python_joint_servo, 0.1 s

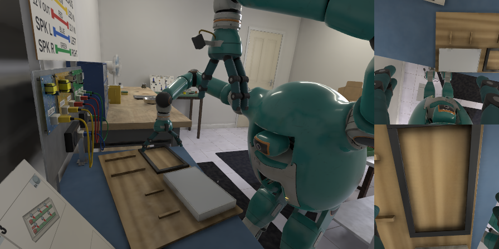R joints 69 106 -55 122 96 -72 -143, 393 -391 67, -1 0 -100, -100 -3 1, 126, tips 0 -95 132, 12 94 134, -12 93 134. L joints 145 51 -75 89 -57 106 -15, 437 44 381, 0 0 -100, 0 -100 0, 126, tips 0 75 145, 12 -74 147, -12 -74 147. Torso joints 389. Base. Camera 732 414 445, -48 -83 -28, -87 48 7
right.servo_j([1.208, 1.844, -0.959, 2.136, 1.676, -1.257, -2.501])
right.gripper.move(0.126)
right.move_thumb(0.000, -0.095, 0.132)
right.move_index(0.012, 0.094, 0.134)
right.move_middle(-0.012, 0.093, 0.134)
left.servo_j([2.531, 0.892, -1.301, 1.546, -1.000, 1.845, -0.257])
left.gripper.move(0.126)
left.move_thumb(0.000, 0.075, 0.145)
left.move_index(0.012, -0.074, 0.147)
left.move_middle(-0.012, -0.074, 0.147)
torso.move(0.389)
base.move(0.000, 0.000, 0.000)

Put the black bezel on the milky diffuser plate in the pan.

right.servo_j([1.201, 1.852, -0.962, 2.125, 1.678, -1.248, -2.520])
right.move_index(0.012, 0.094, 0.133)
right.move_middle(-0.012, 0.094, 0.133)
